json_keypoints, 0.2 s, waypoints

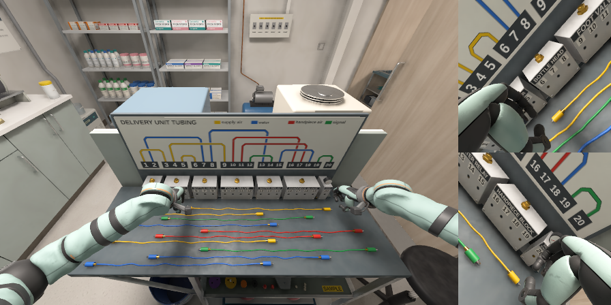R 451 -403 97, 0 0 -100, 99 10 0, 6, tips 14 26 90, 15 53 91, 5 37 63. L 447 174 96, 0 0 -100, -100 1 0, 6, tips 14 -26 90, 15 -53 91, 5 -37 62. Base. Head 0 38. Camera 93 -1 642, 77 0 -64, 0 -100 0
{"right": {"points": [450.8, -402.6, 217.3, 437.6, -403.9, 97.3, 463.8, -401.2, 97.3], "thumb": [14.4, 25.9, 90.2], "index": [14.7, 53.2, 91.4], "middle": [5.2, 36.5, 62.5]}, "left": {"points": [447.8, 174.4, 215.9, 434.3, 174.4, 95.9, 460.6, 174.1, 95.9], "thumb": [14.3, -25.9, 90.2], "index": [14.7, -53.1, 91.3], "middle": [5.4, -36.7, 62.5]}, "base": [0.0, 0.0, 0.000], "head": [0.000, 0.662]}

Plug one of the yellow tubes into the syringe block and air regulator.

{"right": {"points": [454.8, -403.8, 212.6, 441.6, -405.0, 92.7, 467.7, -402.6, 92.6], "thumb": [14.4, 25.8, 90.2], "index": [14.4, 53.2, 91.3], "middle": [4.9, 35.9, 62.2]}, "left": {"points": [451.8, 173.7, 211.1, 438.0, 173.7, 91.1, 464.7, 173.4, 91.0], "thumb": [14.3, -25.8, 90.2], "index": [14.5, -53.2, 91.3], "middle": [5.9, -36.8, 62.2]}, "base": [-0.1, -0.1, 0.000], "head": [-0.001, 0.660]}
